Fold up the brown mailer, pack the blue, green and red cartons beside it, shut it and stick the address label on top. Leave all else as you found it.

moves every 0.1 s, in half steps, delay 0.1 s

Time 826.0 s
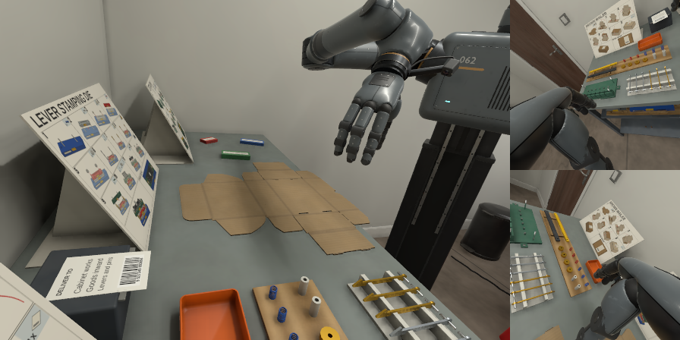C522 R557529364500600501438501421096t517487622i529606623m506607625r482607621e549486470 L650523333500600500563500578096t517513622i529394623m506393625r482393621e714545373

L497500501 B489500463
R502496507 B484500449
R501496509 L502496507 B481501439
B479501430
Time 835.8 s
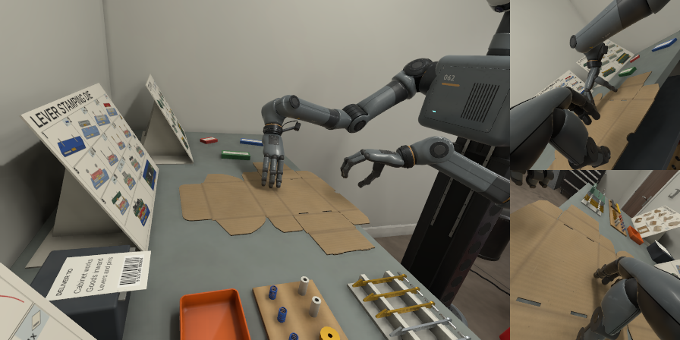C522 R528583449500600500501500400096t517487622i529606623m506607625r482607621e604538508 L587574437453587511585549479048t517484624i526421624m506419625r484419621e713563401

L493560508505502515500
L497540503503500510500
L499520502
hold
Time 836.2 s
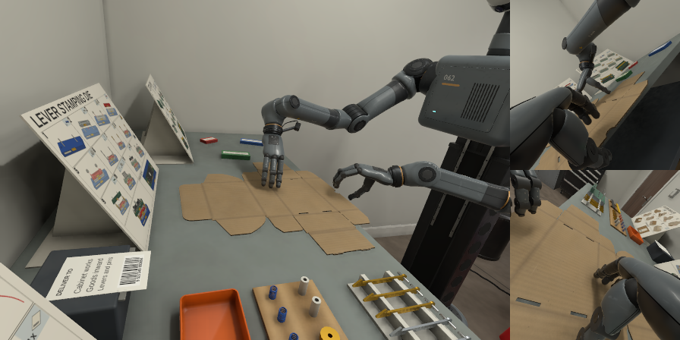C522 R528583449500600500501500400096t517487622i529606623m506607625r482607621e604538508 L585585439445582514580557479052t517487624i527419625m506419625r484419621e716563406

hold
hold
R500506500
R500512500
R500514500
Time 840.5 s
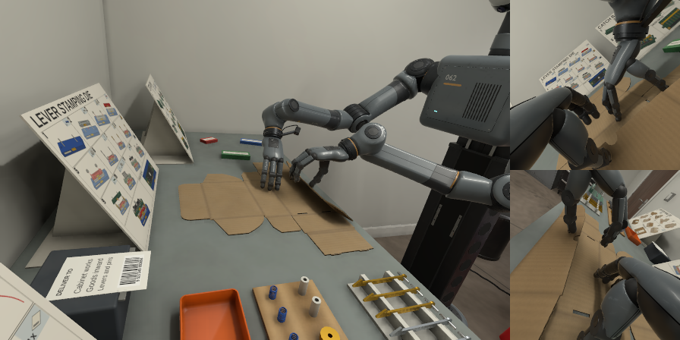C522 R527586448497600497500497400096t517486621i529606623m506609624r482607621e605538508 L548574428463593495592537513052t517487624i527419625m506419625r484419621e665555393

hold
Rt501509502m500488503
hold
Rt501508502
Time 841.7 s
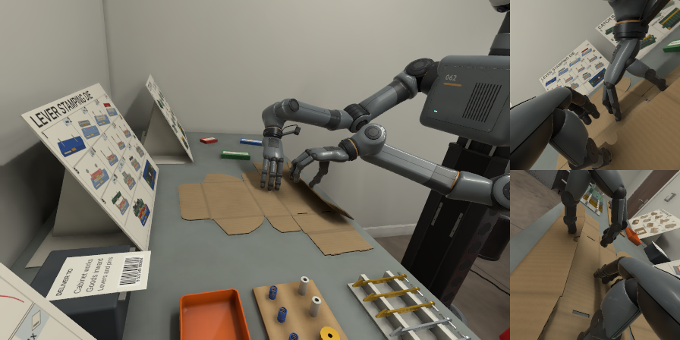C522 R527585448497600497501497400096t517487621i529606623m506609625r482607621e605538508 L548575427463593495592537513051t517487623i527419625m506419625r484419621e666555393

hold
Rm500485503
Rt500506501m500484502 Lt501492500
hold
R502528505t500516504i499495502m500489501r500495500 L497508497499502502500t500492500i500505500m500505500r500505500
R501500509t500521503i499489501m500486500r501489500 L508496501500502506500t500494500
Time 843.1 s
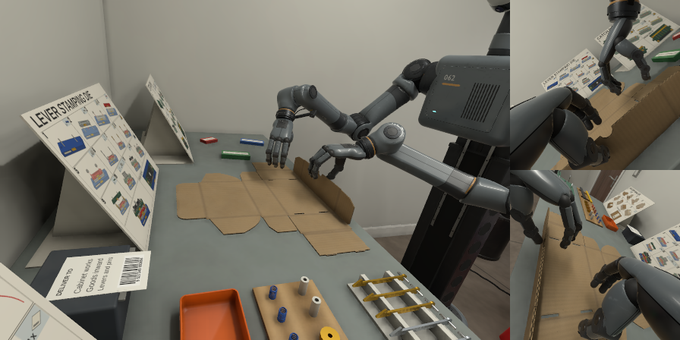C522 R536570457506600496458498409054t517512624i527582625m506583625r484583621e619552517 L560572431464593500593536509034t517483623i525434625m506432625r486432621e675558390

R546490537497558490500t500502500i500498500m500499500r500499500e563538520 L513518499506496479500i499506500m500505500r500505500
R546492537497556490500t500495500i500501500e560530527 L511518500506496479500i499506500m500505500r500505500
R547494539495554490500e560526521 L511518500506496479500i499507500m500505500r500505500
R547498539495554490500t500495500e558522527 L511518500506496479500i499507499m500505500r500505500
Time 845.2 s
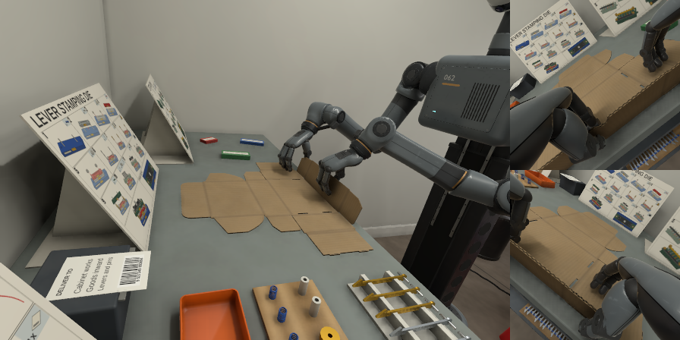C522 R551580473510598484409503458052t517512623i527581625m506581625r484582621e644562527 L566581430498600509598501518000t517467622i523453624m506454623r487453621e670557394

R500478496494502504500 L502522501
R484480492491500501500 L502526501
R465484485491492496500 L500526500
R454490476490484494500 Lt503474489i499517491
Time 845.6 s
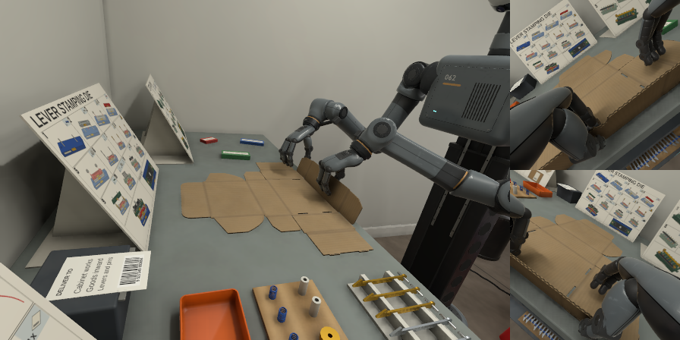C522 R549576471510597479410500457053t517512623i527581625m506581625r484582621e641561526 L566581430497600509598501518000t517468622i523453624m506454622r487453621e670557394

R453490465488482493500
R461492457488484493500t500502500
R474494449494488498500t500503500
R489496444503492503500
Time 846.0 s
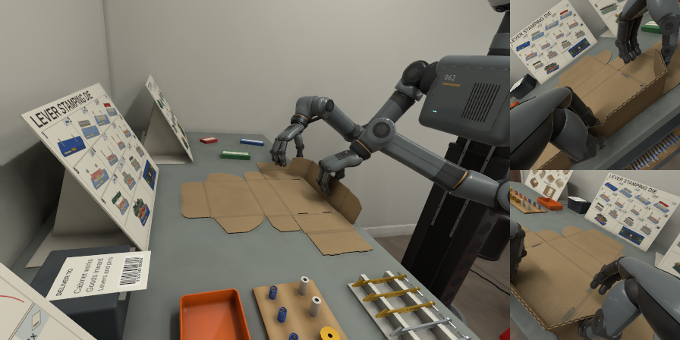C522 R542574462517595474416500446054t516510623i527581625m506581625r484582621e630558522 L566581430497600509598501518000t517468622i523454623m506454622r487453621e670557394

R503498443510496508500t500504500
R514500446514500509500
R527504452515502510500t501504500e506504496
R535508460514500509500e506502511
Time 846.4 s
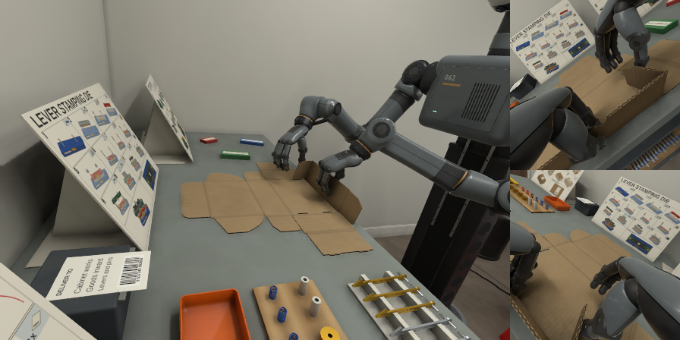C522 R545573451511598483416499445051t516513623i527581625m506581625r484582621e629557519 L566581430497600509598501518000t517468622i523454623m506454622r487453621e670557394

R531510475510500506500t502502500e508504512
R522508487507500503500e509504505
R511506494t502499500
R501502496
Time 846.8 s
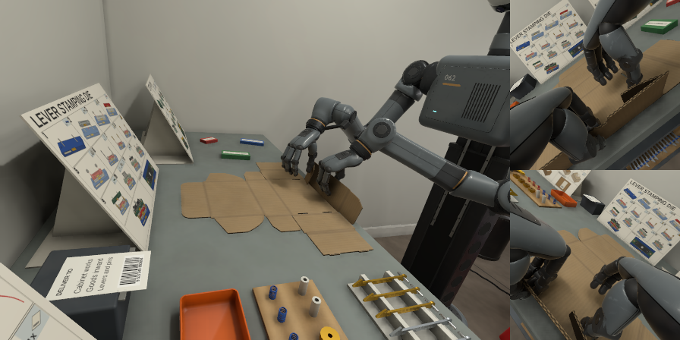C522 R551574447507599488417500445049t517515623i527581625m506581625r484582621e631558521 L566581430497600509598501518000t517468622i523454623m506454622r487453621e670557394

R494492498t501498501
R487478499
R475450510496504505500t500498500
R460430521491506512500t500498500
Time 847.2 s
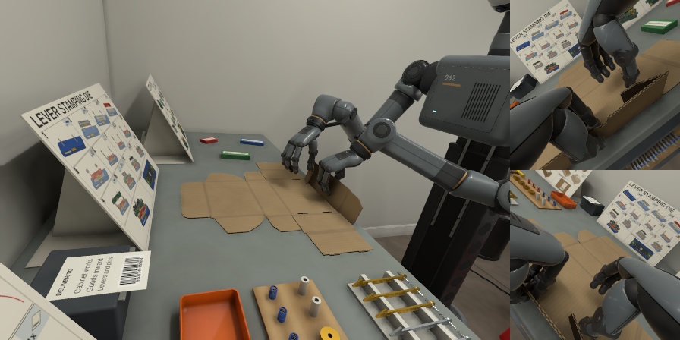C522 R548569448506599487416498446051t517514624i527581625m506581625r484582621e628557520 L566581430497600509598501518000t517468622i523454623m506454622r487453621e670557394

R436444533482506513500
R413478544475504514500t500499500
R393510549469502514500
R386528546466502511500
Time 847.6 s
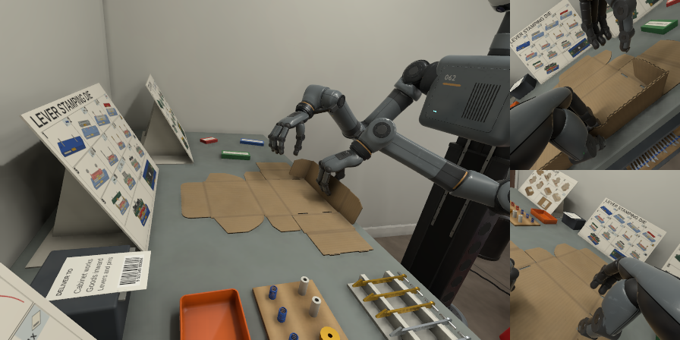C522 R531562456495595471416481450052t517512624i527581625m506581625r484582621e625555523 L566581430497600509598501518000t517468622i523454623m506454622r487453621e670557394

R381534547466502511500
R383536547465502512500
R388534545465502512500
R401532539470502510500
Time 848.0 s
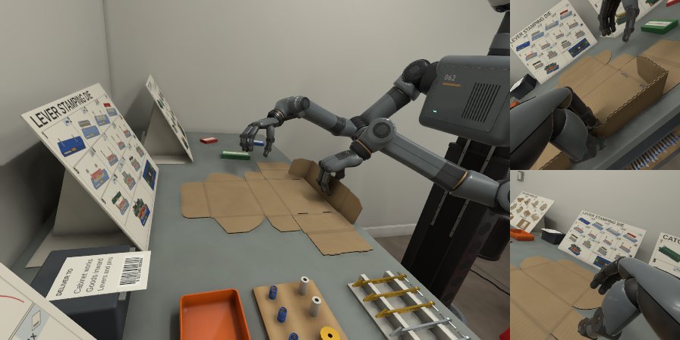C522 R507568464489585448417463457053t517512624i527581625m506581625r484582621e616549524 L566581430497600509598501518000t517468622i523454623m506454622r487453621e670557394

R438522523483502506500
R477510509
hold
hold
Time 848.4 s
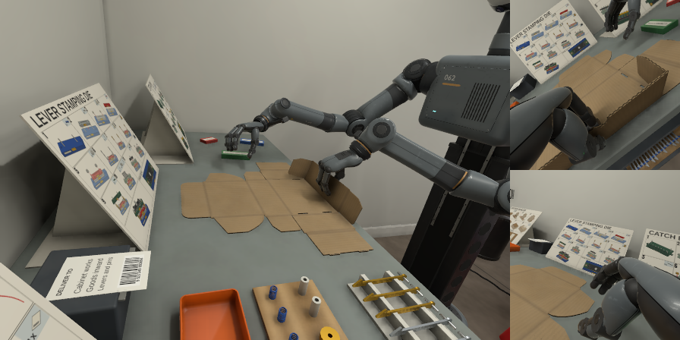C522 R500570467486580442418457461053t517512624i527581625m506581625r484582621e612545523 L566581430497600509598501518000t517468622i523454623m506454622r487453621e670557394

hold
hold
R494506498
R494508498
R494508498
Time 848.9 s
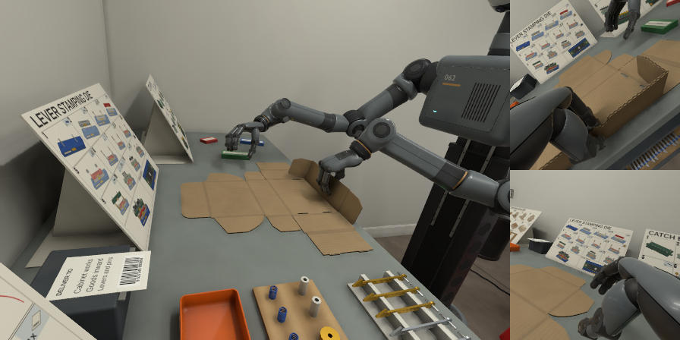C522 R499570467486580442418457461053t517512624i527581625m506581625r484582621e611545523 L566581430497600509598501518000t517468622i523454623m506454622r487453621e670557394

hold
hold
hold
R496508499 L500514500503500493500
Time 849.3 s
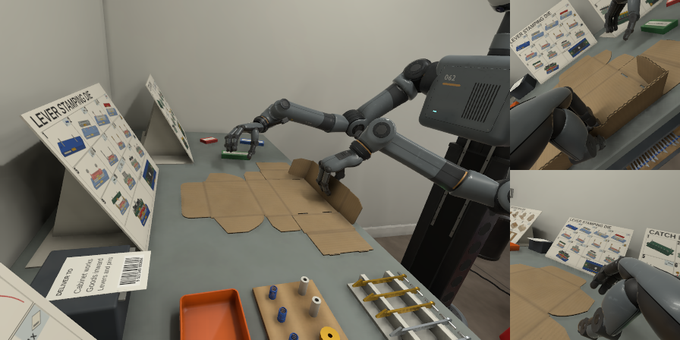C522 R499571467486580442418457461053t517512624i527581625m506581625r484582621e611545523 L566581430497600509598501518000t517468622i523454623m506454622r487453621e670557394

R496516499 L499502497506500490500
R496522499 L496484499508500486500e475484486
R500524500 L496464499510500485500e462474475
R502524501 L495450496512500485500e461472483
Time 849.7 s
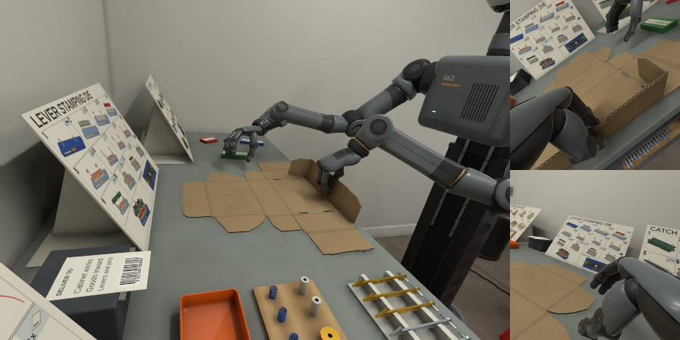C522 R499575467486580442418458461053t517512624i527581625m506581625r484582621e611545522 L566577430506599514598491518000t517468622i523454624m506454622r487453621e665554391

R502528501 L497450497513500483500e464478499
R501528498 L496456500510500485500e467480502
R502530494 L496466500509500488500e471480493
R506522479 L496478499505500493500e482484491
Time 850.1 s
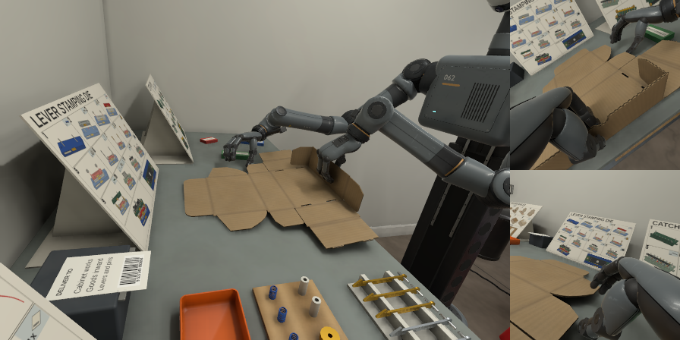C522 R499581466486580442418457461053t517512624i527581625m506581625r484582621e611545521 L565568430516596522596480518000t517468622i523454624m506454622r487453621e658549390

R510512463 L501494498
R512504464t499500500 L503512499499500504500
R508500473 L504528501495500509500
R504496484 L503540503491500514500
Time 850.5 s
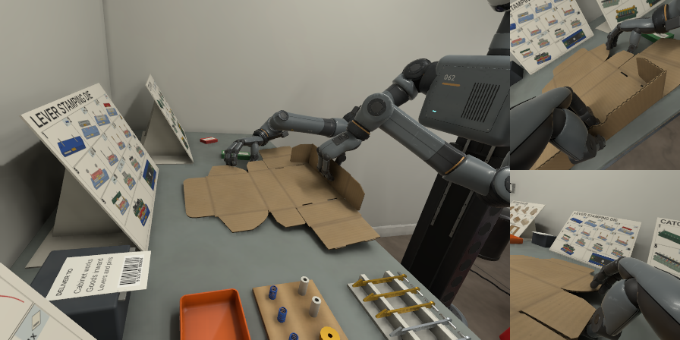C522 R501582460486580442418458461051t516513624i527581625m506581625r484582621e612546518 L565570430514597521597482518000t517468622i523453624m506454622r487453621e659550389

R504490491 L505546504488500515500
R504484491502500501500 L507550503487502517500
R504480484506500502500t501499500 L507548503489502517500
R508472467516502502500 L506540502491500514500
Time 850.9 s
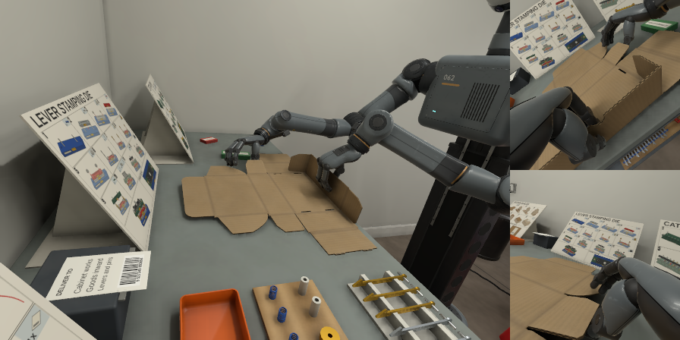C522 R501579457486581443419458460052t516513624i527581625m506581625r484582621e613546517 L566580430503599512598495518000t517468622i523453624m506454622r487453621e666553388

R513466449525502503500 L504530501495500509500
R517478434533502504500 L504524501497502503500
R515496427536504505500t501500499 L503524499
R513516428536502507500e497496464
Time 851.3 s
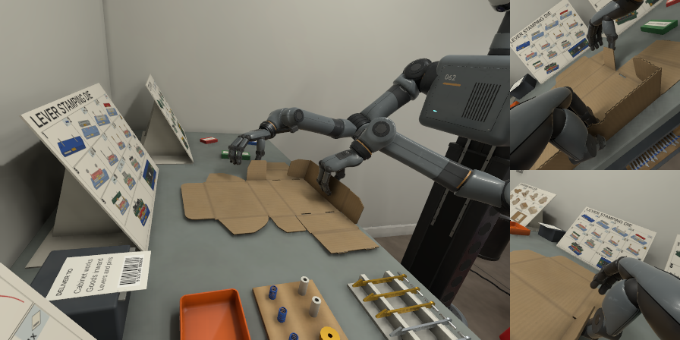C522 R505575446482591463419465453052t516512624i527581625m506581625r484582621e613547510 L567581431497600509598501518000t517468622i523453624m506455622r487453621e668554388

R512530436531500508500e492492476
R509540454522500504500t502501500e492490486
R506540468512500502500e492492493
R500530483506500502500e496496499
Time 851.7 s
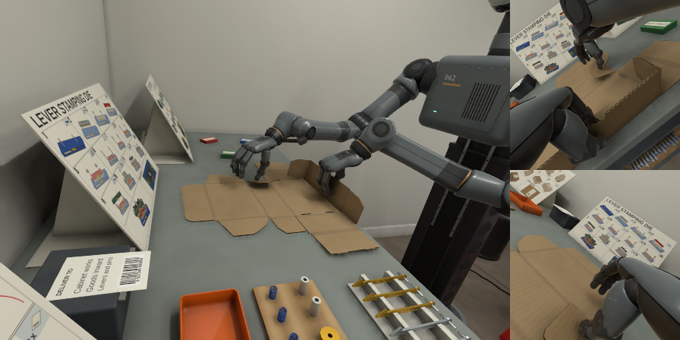C522 R508581436478595479420470447052t517512623i527581625m506581625r484582621e611545507 L567581431497600509598501518000t517468622i523453624m506455622r487453621e668554388

hold
R497512497t502501501
R496500500
R497462507t503500501
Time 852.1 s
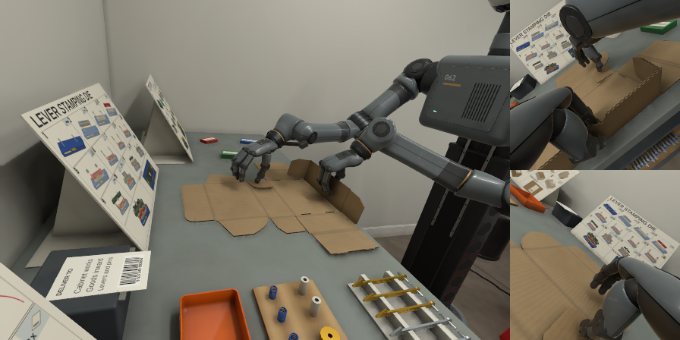C522 R508581435478595480421471447052t517513623i527581625m506581625r484582621e611544507 L567581431497600509598501518000t517468622i523453624m506455622r487453621e668554388

R499422519500502500500t502500501
R507418543504500495500
R518442569508498490500t499500500
R526470595511498487500
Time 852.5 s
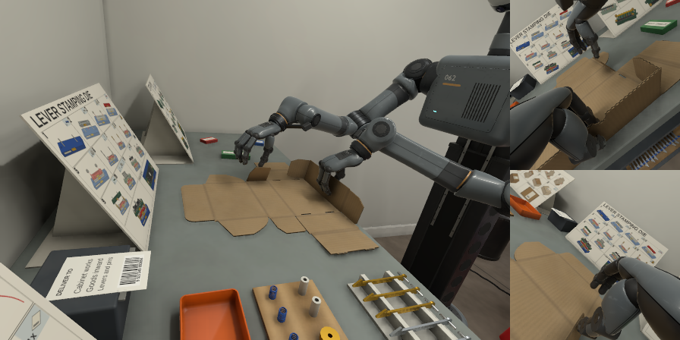C522 R510566444481596482420474446052t518513624i527581625m506581625r484582621e610544515 L567581431497600509598501518000t517468622i523453624m506455622r487453621e668554388

R532488611514498486500
R535496616516498485500
R541500612517498483500
R559506598515498484500
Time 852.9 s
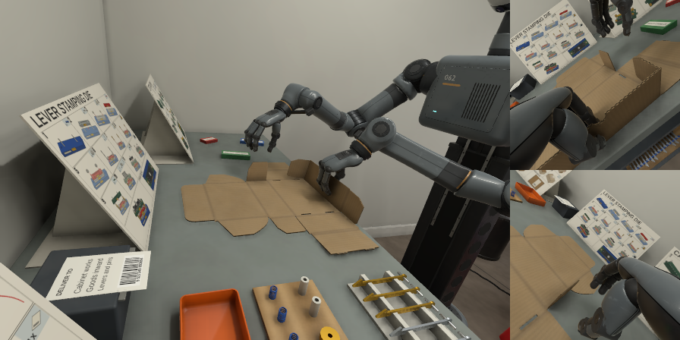C522 R519563468490599493418488443052t517512624i527581625m506581625r484582621e614546530 L566581431497600509598501518000t517468622i523453624m506455622r487453621e668554388

R580514582512500485500
R596522569509500486500
R605526562508500486500
R608528559507502488500
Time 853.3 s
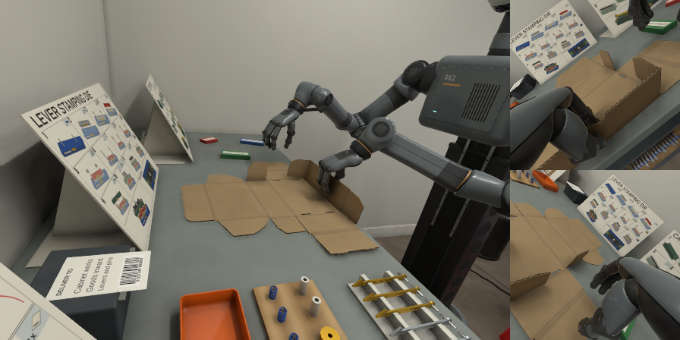C522 R539567484499600499418499443052t517512624i527581625m506581625r484582621e629551544 L566581431497600509598501518000t517468622i523453624m506455622r487453621e668554388

R608528559509502488500
R608526559509502486500
R607526556508502486500
R601526554507502488500
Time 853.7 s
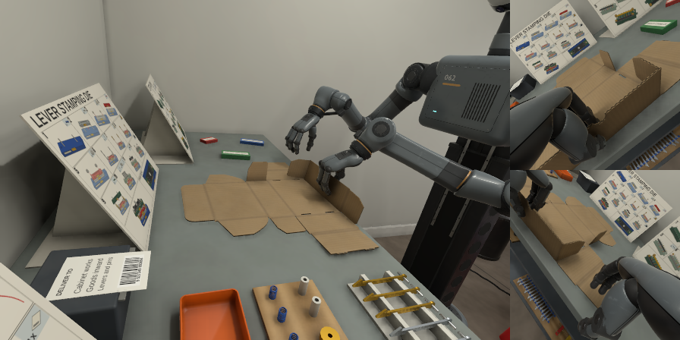C522 R563571497506600505417508445052t517512624i527581625m506581625r484582621e649553554 L566581431497600509598501518000t517468622i523453624m506455622r487453621e668554388

R589522547506500490500
R551514528
R518508509502500494500
hold
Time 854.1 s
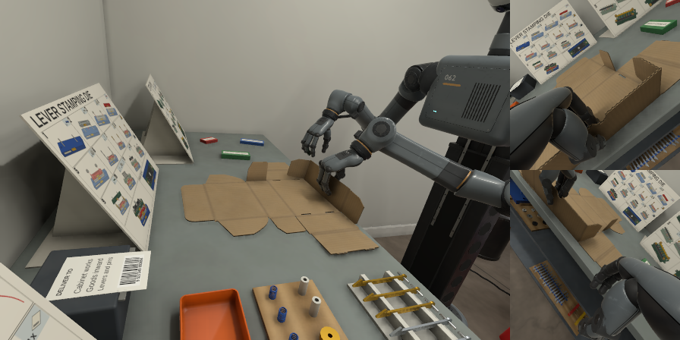C522 R576574503510599507417513446052t517512624i527581625m506581625r484582621e661552559 L567581431497600509598501518000t517468622i523453624m506455622r487453621e668554388

hold
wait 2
R496502500
R496500500
hold
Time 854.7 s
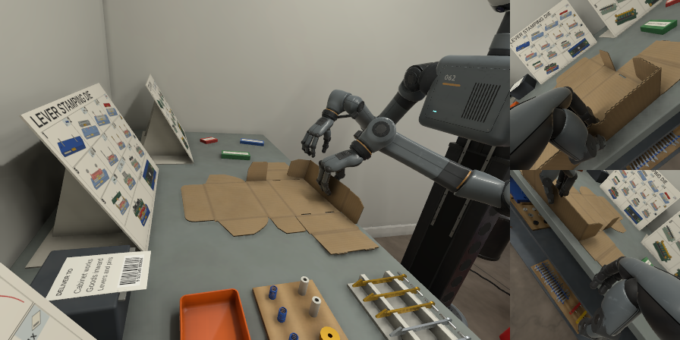C522 R576574503511599508417513446052t517512624i527581625m506581625r484582621e660552559 L566581431497600509598501518000t517468622i523453624m506455622r487453621e668554388

hold
hold
Rt515515500i501511500m500513501r499513500
Rt515520500i501513500m500514501
Rt515529493i501514499m500514500r499513499
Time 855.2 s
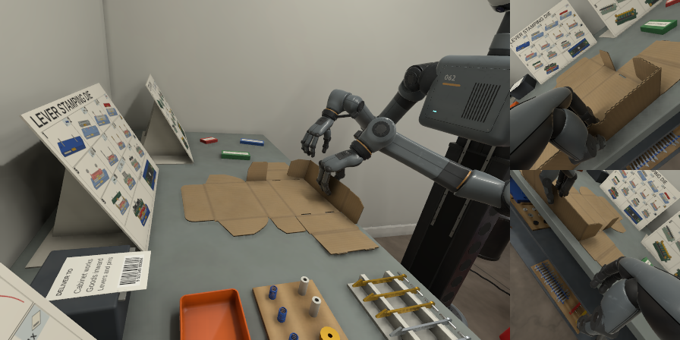C522 R576574503511599508417513446051t529523624i527589625m506591626r483591621e660552559 L566581431497600509598501518000t517468622i523453624m506455622r487453621e668554388

Rt511531488i501514498m500514499r499514498
Rt508530485i501513497m500514498r499513497
Rt503527481i501513496m500514497r499513497
Rt499524479i501513495m500514496r499513496
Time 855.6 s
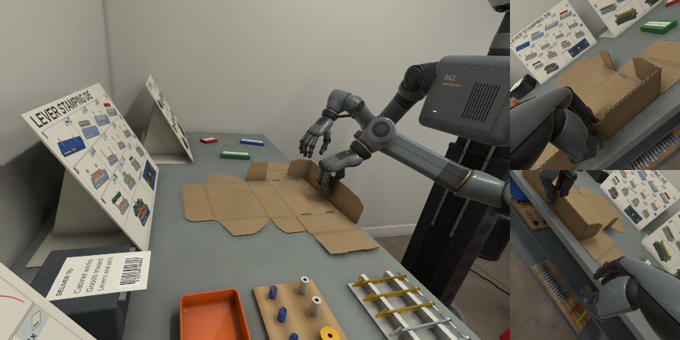C522 R576574503511599508417513446031t540560609i529606622m506608624r482607619e660552559 L566581431497600509598501518000t517468622i523453624m506455622r487453621e668554388

Rt497520481i501513495m500514496r499513495
Rt498514486i501513494m500514495r499513494
Ri501512493m500513494r499513493
Ri501511493m500513493r499512493
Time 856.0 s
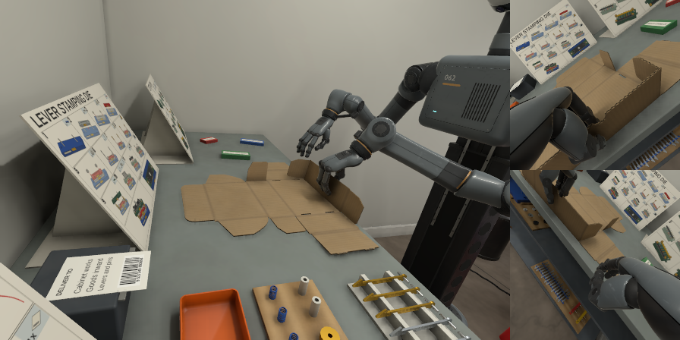C522 R576574503511599508417513446027t537580589i531622615m506626618r480624612e660552559 L566581431497600509598501518000t517468622i523453624m506455622r487453621e668554388

Ri501510493m500512493r499512492
R497506501500500500500i501509492m500509495r499509493
R498528506499498502500t500500501i501507493m500506497r499507495 L499514497504500491500
R499548513496496505500t500500502i501508493m500505498r500505496 L497502497506500485500
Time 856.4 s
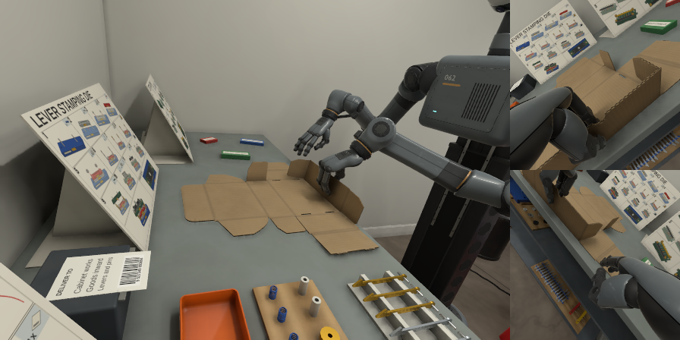C522 R576576504510599507417513445038t537582588i532634605m506639611r479637603e662552559 L567581431499599510598499518000t517468622i523453624m506455622r487453621e668554388

R500552511495496507500t500500503i501509491m500504498 L493484495508500479500
R500542506498498506500m500504498r500504497 L493466495511500476500
R500532500498498506500t500500502i500504495m500504497 L494452498513500477500
R501528498496500505500m500504497r500503498 L496454499513500477500
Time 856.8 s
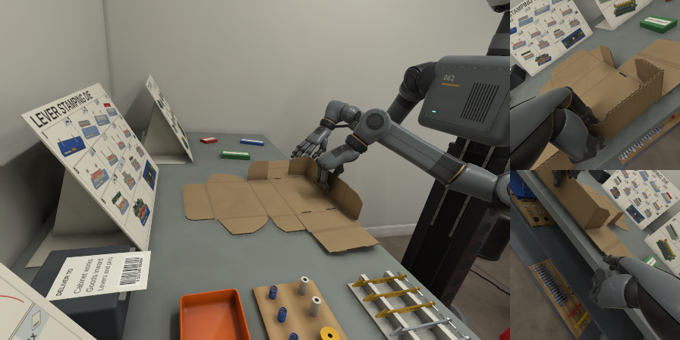C522 R576585505506600505418508443045t537581591i533641599m506644608r478642599e669552559 L566575430514597518597483518000t517467622i523453624m506454622r487453621e660551390

R493524495i501504495m500504497r500502498 L496464499510500480500
R484520492499500504500i500504495m500503498 L496476500507500488500
R468510483m500503498 L498492499501500496500
R459504478t500500499i500501499m500503498 L503508499497500503500
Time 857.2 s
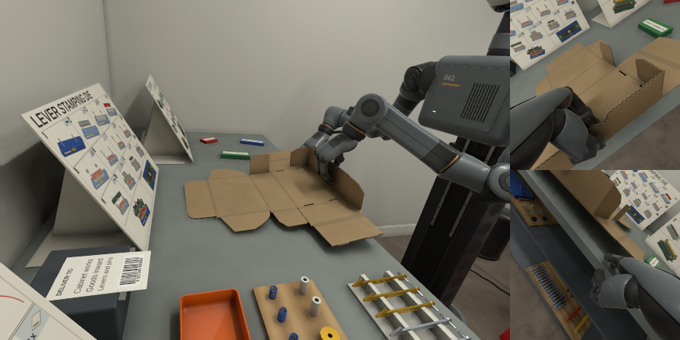C522 R572589503504600503418505443049t537581592i534645594m506649605r478644597e667553558 L565569430523595522595473517000t517467622i523453624m506454622r487453621e656548391

R465498480m500503497 L504526501493500512500
R476494489t500500499m500503498 L504538501490500520500
R488492493t500500499m500502498 L507544503489500524500
R493490497m500502498 L509544504489500524500
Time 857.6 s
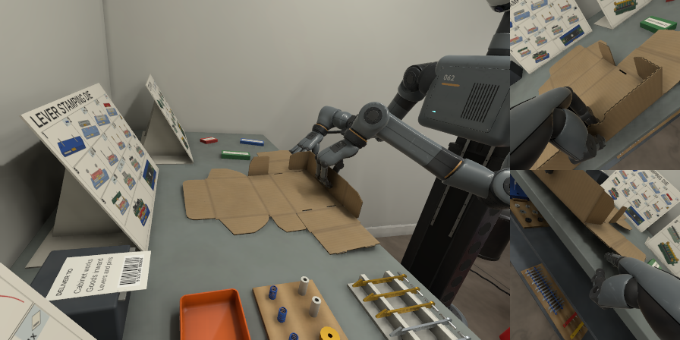C522 R567589500504600503418505443052t537581591i534645594m506654601r478644597e660554556 L566576430511598516597486518000t517467622i523453624m506454623r487453621e662552390

R490484498500496500500m500502498 L507542503490500522500
R482476495500490500500i500503496m500504494 L506538502491502518500
R478462485500486500500t500500501m500503496 L504528501494502510500
R477452472497486501500m500498502 Le507502492
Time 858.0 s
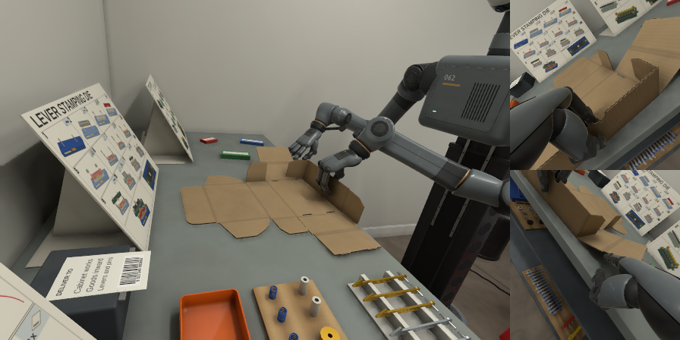C522 R564583499504600504422505438052t537581590i534645594m506655598r478644597e654553556 L566581431497600509598501518000t517467622i523453624m506455622r487453621e668554389

R481452461498486499500i500503495 L501524498
R486456452500486500500i500503495
R497466445500488500500i500503494e463504479
R506474445500490500500i500504495e474506477
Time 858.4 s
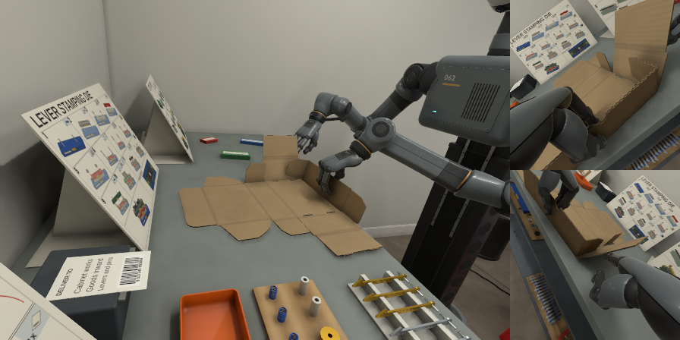C522 R562574489503600504428505430051t537581591i534645594m506653602r478644597e645553554 L566581431497600509598502518000t518468622i523453624m506455622r487453621e668554388

R508486458
R505494476i500503495
R510500495498498499500i500501498
R521502512i500497504
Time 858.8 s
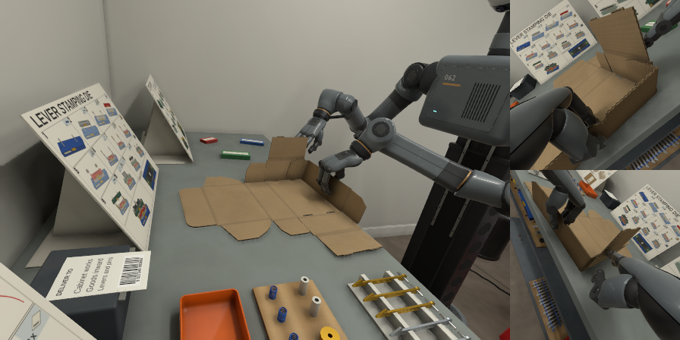C522 R564572484503600504430505429053t537581591i534648589m506653602r478644597e643554552 L566581431497600509598502518000t518468622i523453624m506455622r487453621e668554388

R541506528i499492510
R554506538i499491511
R549506534i499491510
R534504524t500500499i500499502m500501499
